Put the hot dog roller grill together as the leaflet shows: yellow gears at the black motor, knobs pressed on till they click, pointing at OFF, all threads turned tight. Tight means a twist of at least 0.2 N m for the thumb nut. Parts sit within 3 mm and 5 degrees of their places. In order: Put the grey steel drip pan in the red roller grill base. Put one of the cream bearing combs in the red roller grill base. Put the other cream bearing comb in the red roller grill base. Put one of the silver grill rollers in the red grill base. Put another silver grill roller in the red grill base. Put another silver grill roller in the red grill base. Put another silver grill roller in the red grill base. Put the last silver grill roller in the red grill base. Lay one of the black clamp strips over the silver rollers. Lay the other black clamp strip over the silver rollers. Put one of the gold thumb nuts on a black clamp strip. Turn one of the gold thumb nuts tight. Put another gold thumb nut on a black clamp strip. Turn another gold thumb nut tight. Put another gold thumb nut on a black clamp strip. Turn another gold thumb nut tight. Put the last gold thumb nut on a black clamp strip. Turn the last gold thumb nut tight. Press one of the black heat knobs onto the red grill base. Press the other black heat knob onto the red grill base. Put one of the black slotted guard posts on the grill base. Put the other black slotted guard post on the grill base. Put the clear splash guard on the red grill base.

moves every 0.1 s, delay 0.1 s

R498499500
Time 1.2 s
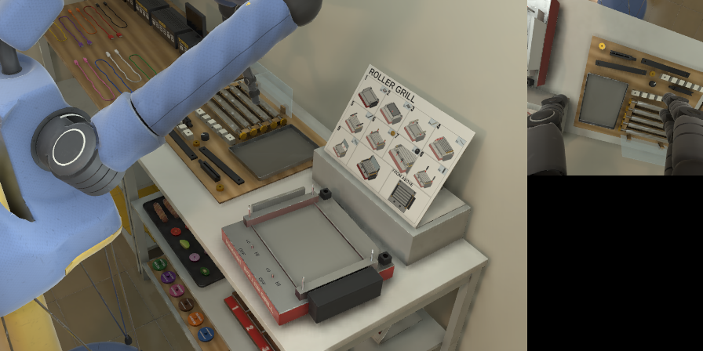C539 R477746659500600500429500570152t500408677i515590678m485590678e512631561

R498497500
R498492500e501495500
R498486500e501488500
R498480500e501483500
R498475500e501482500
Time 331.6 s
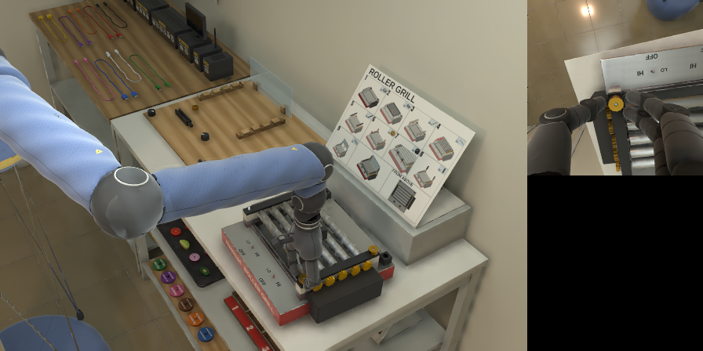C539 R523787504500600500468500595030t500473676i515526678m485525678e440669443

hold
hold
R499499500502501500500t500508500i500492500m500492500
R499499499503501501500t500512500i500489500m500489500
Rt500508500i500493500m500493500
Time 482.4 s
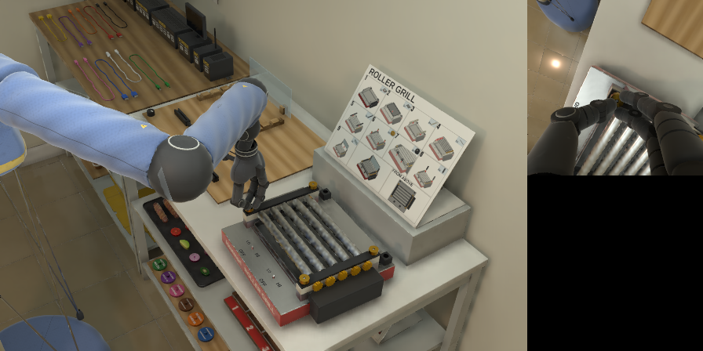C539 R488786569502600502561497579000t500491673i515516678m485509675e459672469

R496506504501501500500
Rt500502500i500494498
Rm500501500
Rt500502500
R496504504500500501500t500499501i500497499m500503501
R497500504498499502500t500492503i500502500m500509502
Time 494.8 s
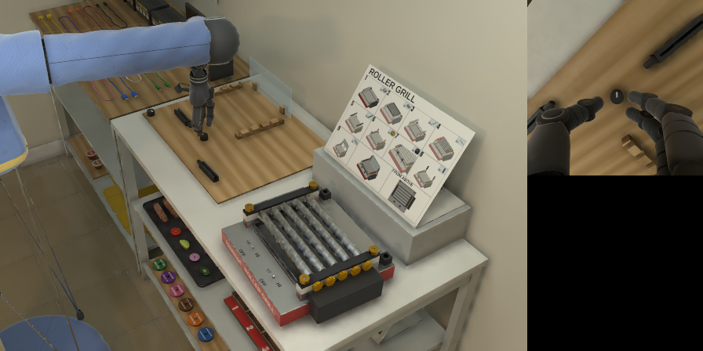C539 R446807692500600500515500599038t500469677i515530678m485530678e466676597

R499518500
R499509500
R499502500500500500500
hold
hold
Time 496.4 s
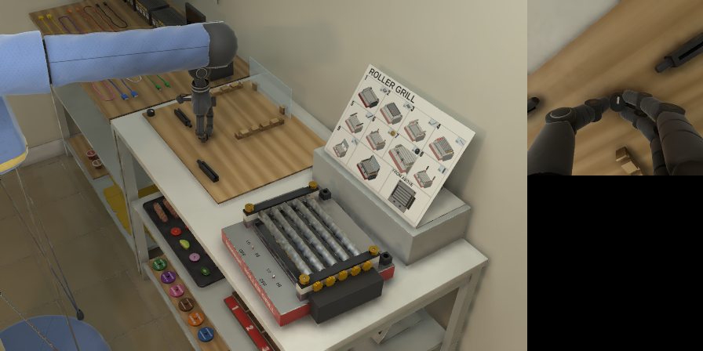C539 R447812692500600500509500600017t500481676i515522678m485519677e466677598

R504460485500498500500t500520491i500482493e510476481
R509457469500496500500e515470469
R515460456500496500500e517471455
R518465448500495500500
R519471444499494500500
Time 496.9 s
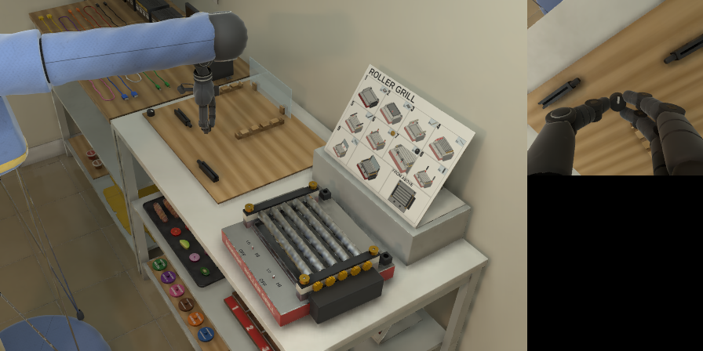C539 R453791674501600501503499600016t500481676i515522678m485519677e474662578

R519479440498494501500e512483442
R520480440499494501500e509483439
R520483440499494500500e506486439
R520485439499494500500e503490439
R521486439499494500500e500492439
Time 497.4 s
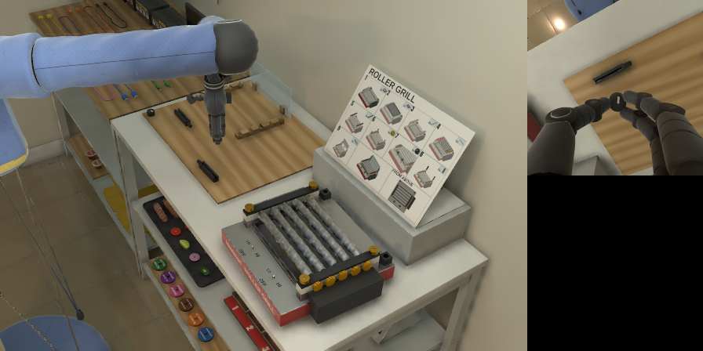C539 R464782642501600501492499600016t500481676i515522678m485519677e479653544

R521489438499494500500e497494438
R520491438499493500500e494496437
R520491438499493500500e491498437
R521492438499494500500e488499440
R521494439499494500500e485501439
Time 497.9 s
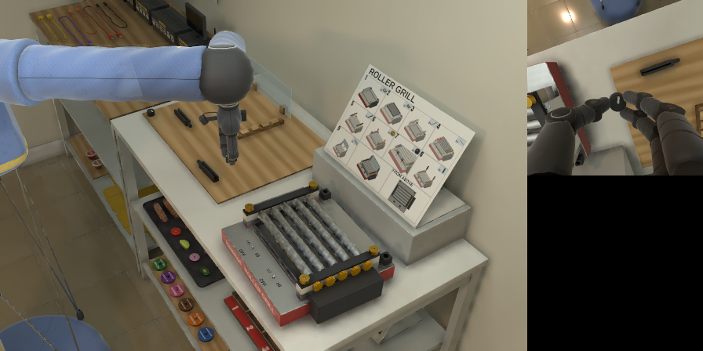C539 R477778608501600501479499598016t500481676i515522678m485519677e475650508

R520495439499494500500e482503440
R520496438499494500500e480505443
R520497438499494500500e478506444
R520499438499494500500e477507449
R520501438499494500500e475510451
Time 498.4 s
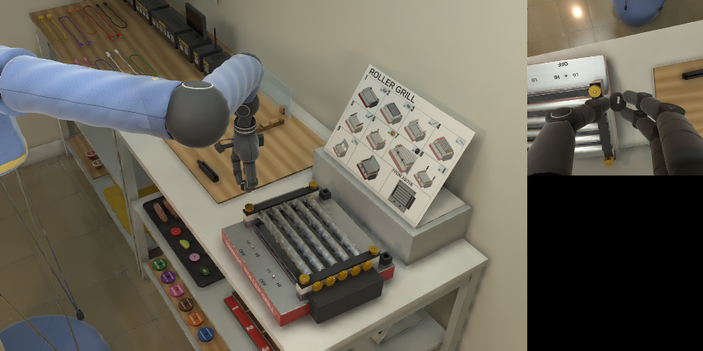C539 R488777574500600501468499595016t500481676i515522678m485519677e463653476

R521502439499494499500e474511454
R521504439499494499500e474512458
R520506438499494499500e473512460
R520509439499494499500e474513464
R519514441499494499500e477513471
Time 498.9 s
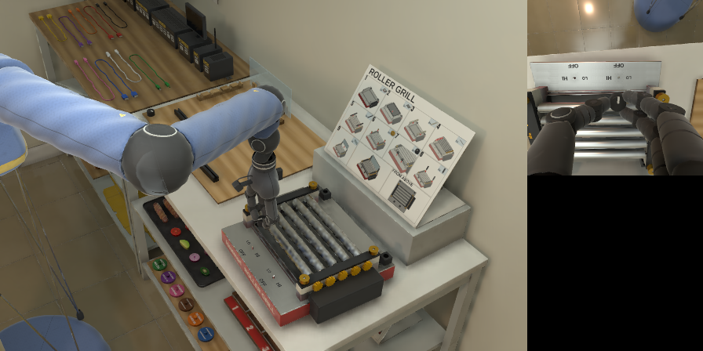C539 R500781541500600501457499590016t500481676i515522678m485519677e448659453

R518519445499494500500
R514523456499496500500
R508526473499497499500
R503520487
R500508497
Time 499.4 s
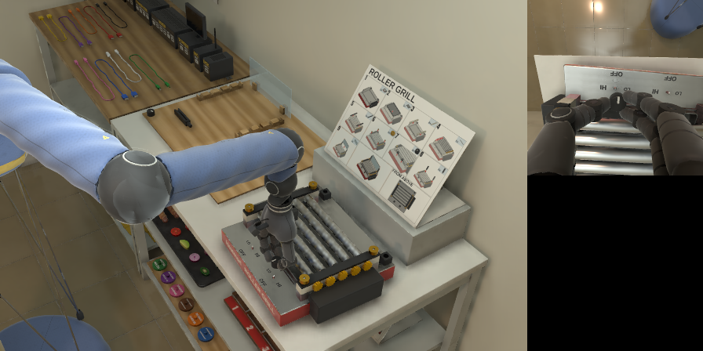C539 R508793520499600500450500587016t500481676i515522678m485519677e443664446

hold
hold
Rt500519492i500481492m500486495
hold
R499499500
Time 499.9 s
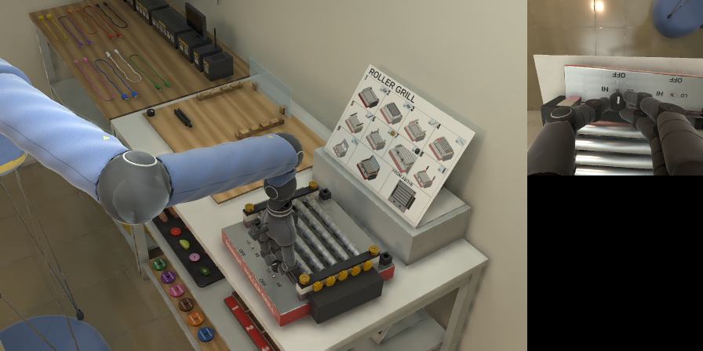C539 R507793520500600500451500587016t500481676i515521678m485519677e443664446

hold
hold
hold
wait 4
R494505499
R490512497
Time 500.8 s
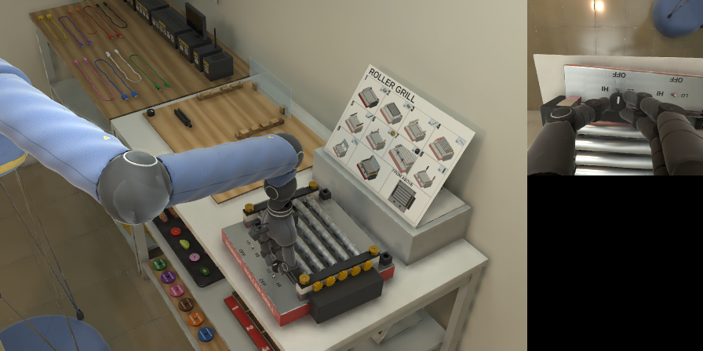C539 R508794520500600500451500587016t500481676i515521678m485519677e443664446

R492511497501501500500
R495506499
R498504500
R498503501
R498501501
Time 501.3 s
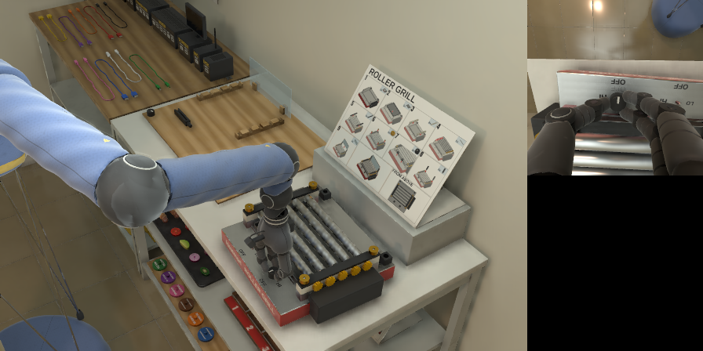C539 R505799519500600500451500587016t500481676i515521678m485519677e442665445

hold
hold
R499500500
R499503500
R498504501
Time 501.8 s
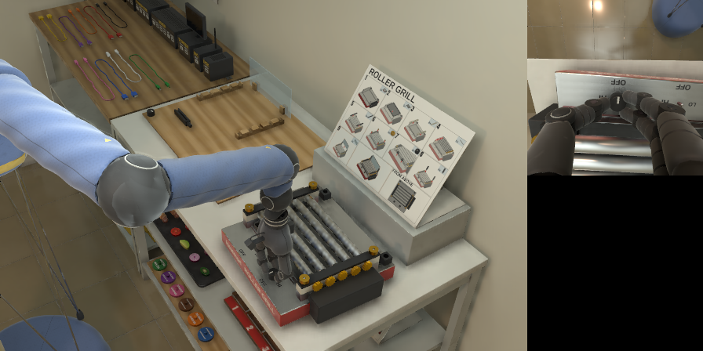C539 R505801519500600500451500587016t500481676i515521678m485519677e443665446

R498503501
R499504501
R499505500e501506503
R498506500e501508503
Rt500522491i500481493
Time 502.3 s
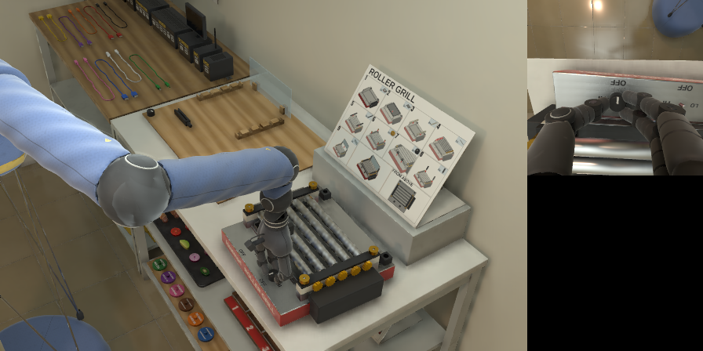C539 R505802519500600500451500587016t500480676i515520677m485518677e443666446

Rt500524489i500483494m500485494
hold
hold
R499506501t500524489i500482494
R499507501
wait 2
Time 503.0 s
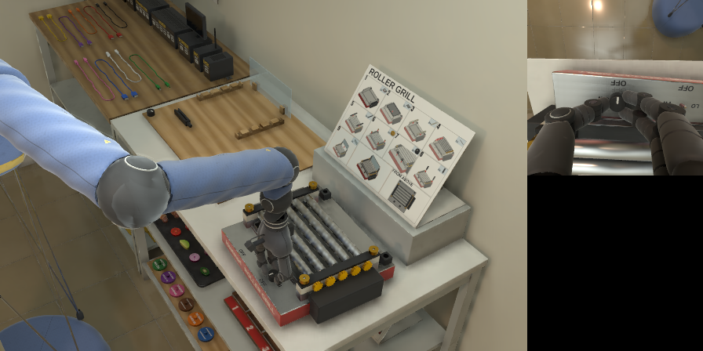C539 R505802519500600500451500587016t500481676i515521677m485517676e443666446

hold
R498502501
R498498501
R498497501
R498495501
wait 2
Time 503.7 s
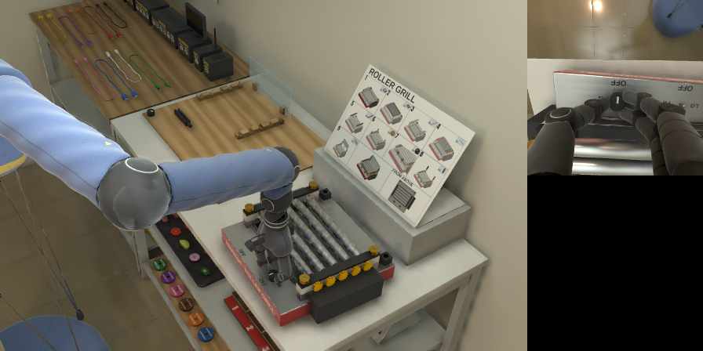C539 R505801519500600500451499587016t500481676i515521677m485518677e442667445

hold
hold
R499495501
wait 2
Rt500512495i500491497m500492497
Rt500499500i500499500m500499500
Rt500498500i500501500m500501500
Rt500498500i500503500m500503500
Rt500497500i500504500m500504500
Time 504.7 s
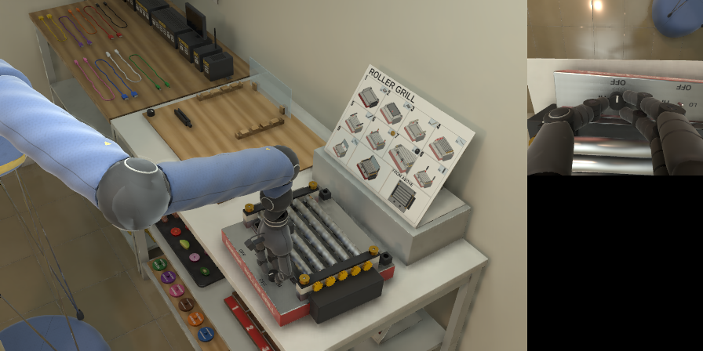C539 R505800519500600500451500587020t500478676i515523678m485519677e442666445

Rt500492500i500508500m500509501
Rt500492500i500505500m500508501
R498499500m500507501
Ri500501500
Rt500499500
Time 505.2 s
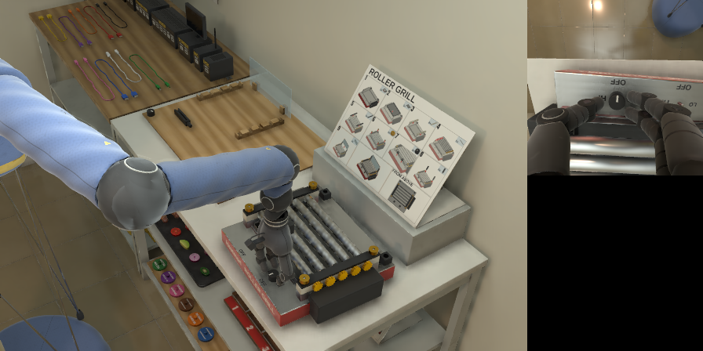C539 R505800519500600500451500587036t500470676i515529678m485528678e442666445

R498489501
R498473502
R494461509500497500500
R486459521499494500500
R480463536499491500500
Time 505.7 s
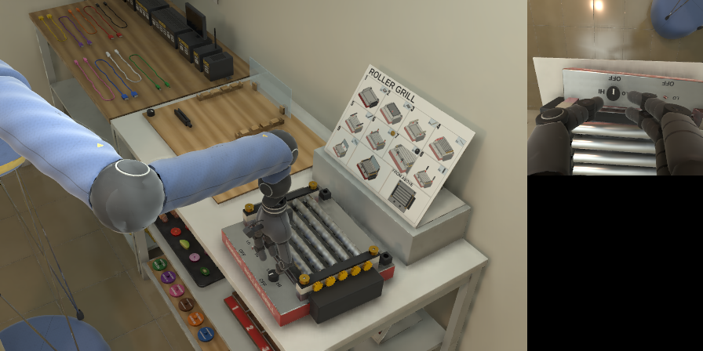C539 R503787524501600501448500585037t500469676i515529678m485529678e440665443

R474471549499488500500
R471480556499486501500e522491524
R470486559500486501500e525488530
R469490559500486501500
R468494558500485501500
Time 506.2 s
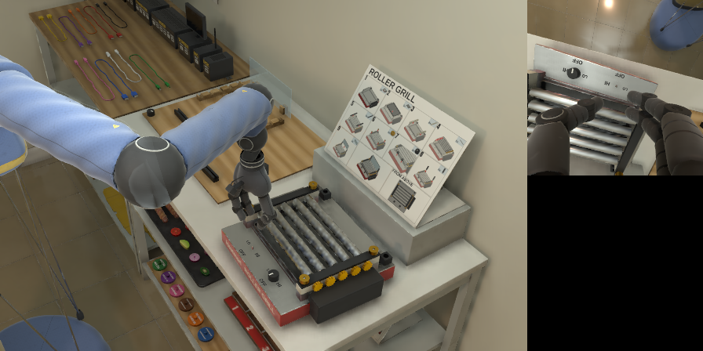C539 R488777553501600500428501570037t500469676i515529678m485529678e452660457

R467497559500485501500
R468499559500485501500e528495544
R468500559501485500500e527494548
R469500559501486500500e525495550
R468502559501486501500e524495556
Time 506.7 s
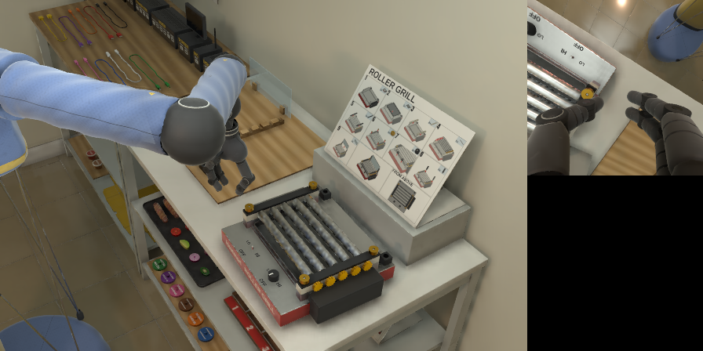C539 R472776584501600500412501547037t500469676i515529678m485529678e467656484

R468505558500485501500
R468503559501485500500
R468504559501486500500
R468505558501486501500e513502562
R468506558501485501500e510500563
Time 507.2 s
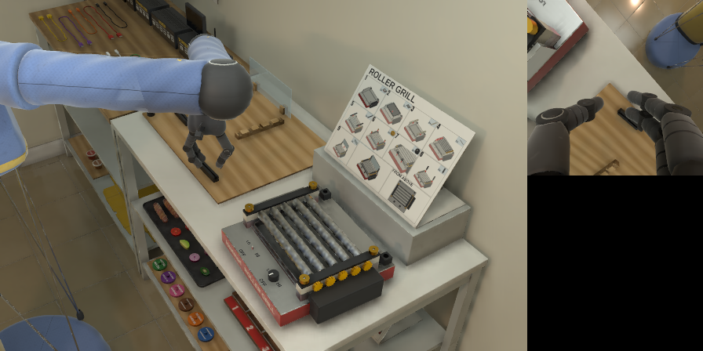C539 R455780616500600500402500522037t500469676i515529678m485529678e477657519

R468506558501485500500
R468506558501486500500
R468508557500486500500
R469508557500486500500e496508566
R469508558501485500500e493507563
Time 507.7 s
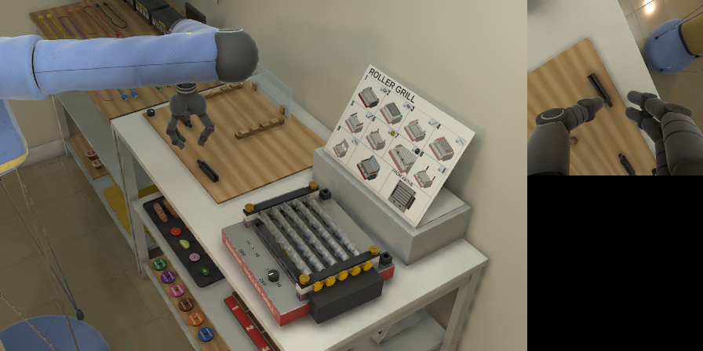C539 R439785648500600499400500494037t500469676i515529678m485529678e478659558

R469508558501485500500e489507563
R469509557501486500500
R469509557501486500500
R468510557501486500500e480508560
R468510557501486499500
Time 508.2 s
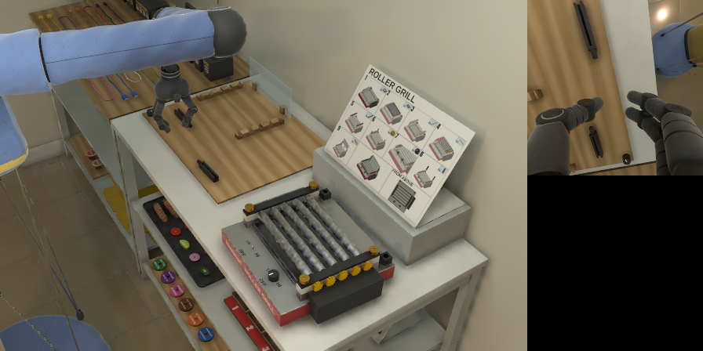C539 R422790679500600499405499467037t500469676i515529678m485529678e469663593

R469510557501485499500
R469511557501485500500
R470511557502486500500e469510554
R469511556502486500500e466507552
R470511555501486499500
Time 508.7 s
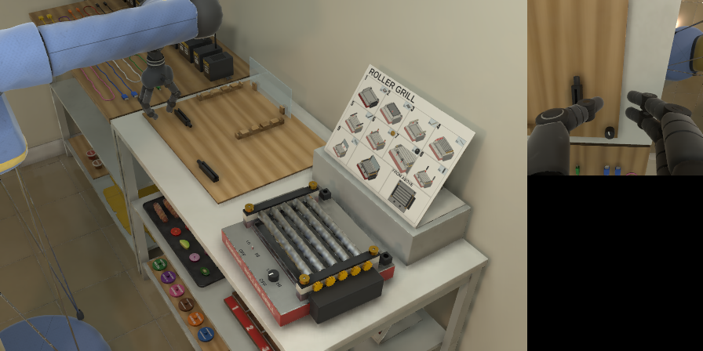C539 R406797710500600499418499443037t500469676i515529678m485529678e451667624

R471511554501487499500
R475510547501488499500
R481507535501491500500
R488504521502495500500
hold
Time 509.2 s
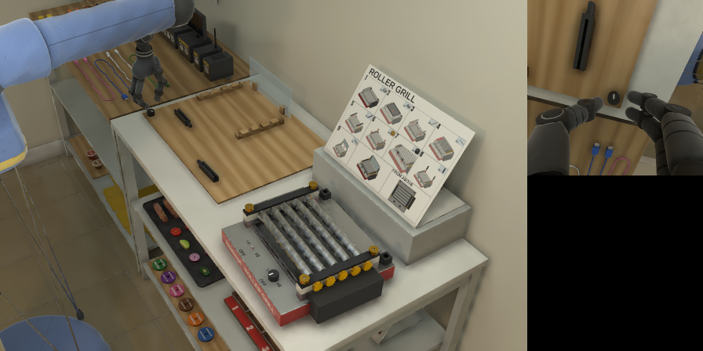C539 R394802732500600499430499428037t500469676i515529678m485529678e434671643

R500499500
hold
hold
hold
hold
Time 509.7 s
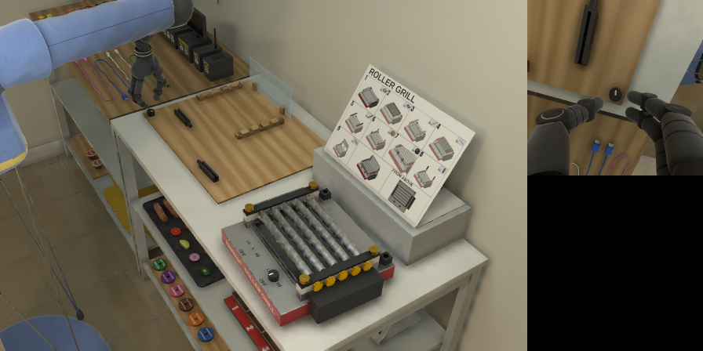C539 R394802733500600500430500428037t500469676i515529678m485529678e434672643

hold
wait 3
R499499499
hold
hold
hold
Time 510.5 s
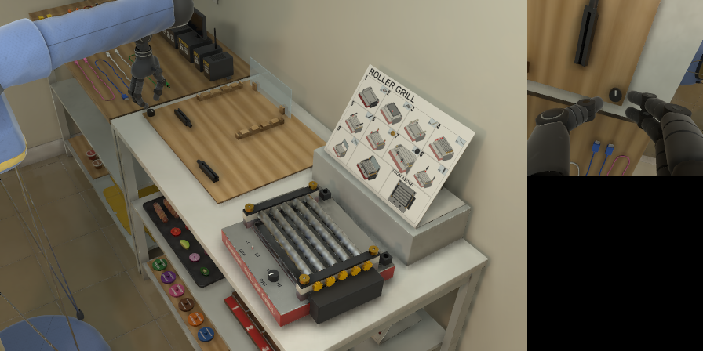C539 R395802732500600500430500428037t500469676i515529678m485529678e435672642

R499513500500498500500
R498525501500496499500
R498527501
R498519501500499500500
R498510500500499500500
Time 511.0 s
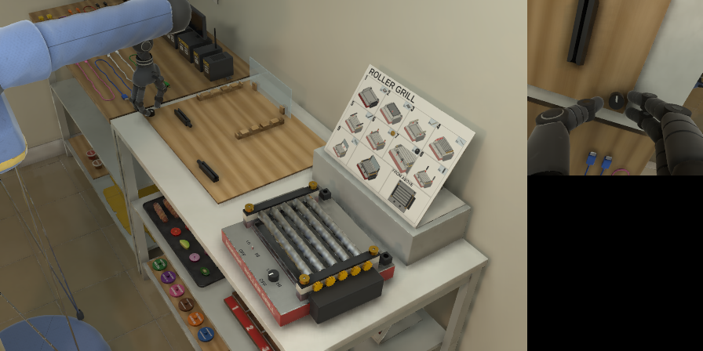C539 R395813733500600500433500426037t500469676i515529678m485529678e432678644

hold
hold
hold
hold
Rt500508500i500492500m500492500
Rt500512500i500488500m500488500
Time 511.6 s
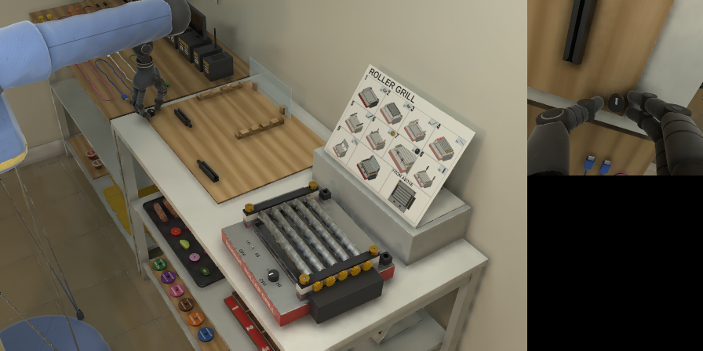C539 R394813733500600500433500425037t500469676i515529678m485529678e432679644

Rt500512500i500488500m500488500
Rt500506498i500495498m500495498
Rt500513494i500491496m500490496
Rt500521490i500485493m500484493
R500491498500501500500m500483493
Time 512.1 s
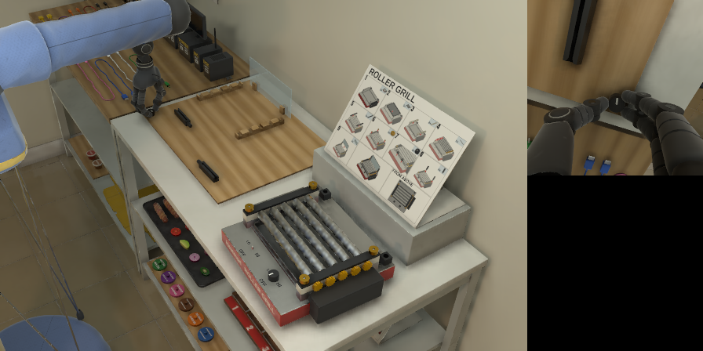C539 R395813733500600500433500425019t500479676i515520677m485521678e432679644

R501477494500502500500t500520491i500485494m500482493e507485496
R507466484500505500500t500519492i500485495
R516462468500509500500t500515494i500488496m500485495
R524463455499512500500t500518493i500486496m500483494
R527468448499515501500t500520491i500484494m500481493
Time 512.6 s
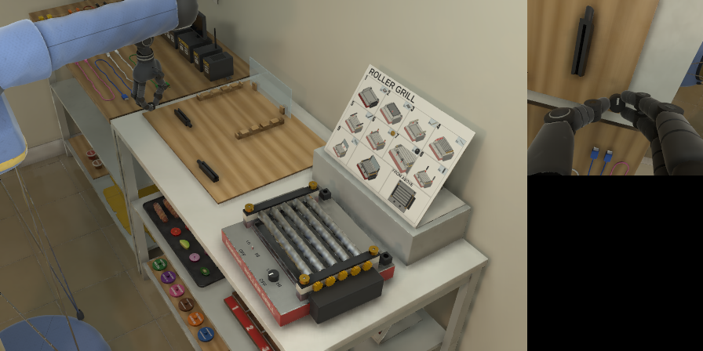C539 R400799723501600501426501433017t500480675i515519677m485520678e445668632

R528473445499516501500t500522490m500480492e539485450
R528476444499516501500i500483493e536485449
R529478444499517500500
R529481444499517500500
R528484443498517500500
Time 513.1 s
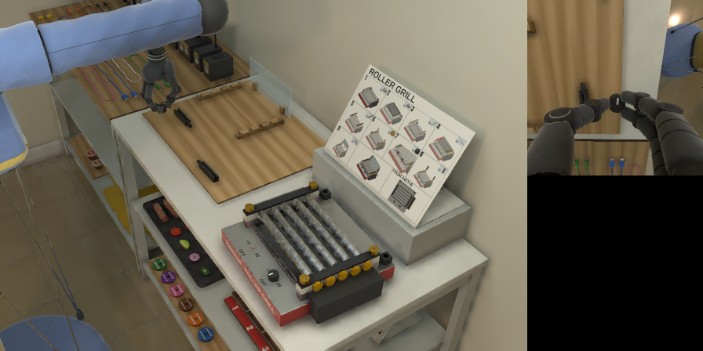C539 R415786693501600502409501458016t500480675i515518677m485520678e465660602

R529483443498517500500e525491440
R530484442499517501500e520490439
R530485442499517501500e518491436
R530487442499517500500
R530488442499517500500
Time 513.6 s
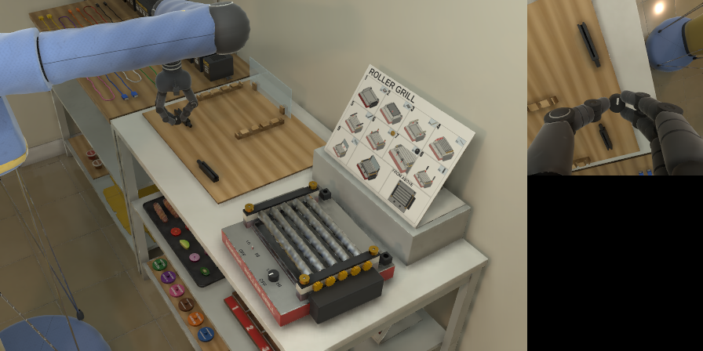C539 R432777662500600501401500488016t500480675i515518677m485520678e476655567

R529490441498517500500
R530489442499517500500e504495432
R530491442499517500500e501495430
R529491442499517500500t500520492i500486495m500482493e497498431
R529492442499518500500t500521491i500485494m500481492e493500432
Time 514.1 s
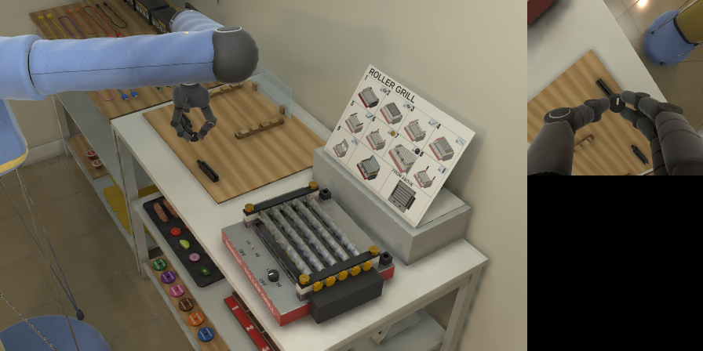C539 R449773630500600501402500521016t500480675i515518677m485520678e478653529

R530495441499518500500t500522490i500484493m500480492e490502431
R530495441499517500500t500520492i500485495m500482493e486503434
R530496442499517500500t500517493i500487495m500484494e483504435
R529499442499517500500t500516494i500489496e480507436
R530500442499517500500t500515494m500485495e479506440
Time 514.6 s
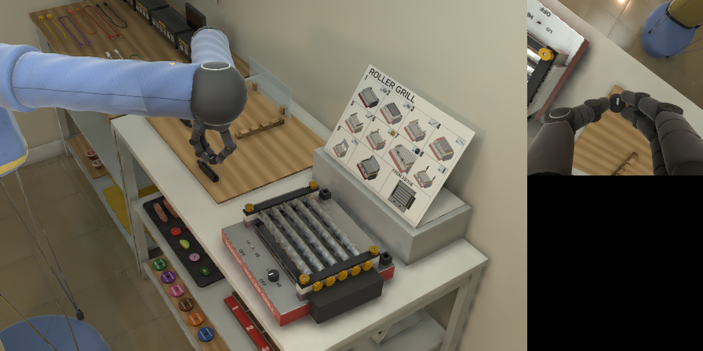C539 R466771598500600501414500551016t500480676i515518677m485520678e470655492

R529503442499517500500t500516494e477508445
R529506442499517499500t500518492i500487495m500483493e475507447
R528511442499517499500t500516494i500489496m500485494
R529513443499517499500t500515494
R527520447499516499500t500514494i500490496m500486495
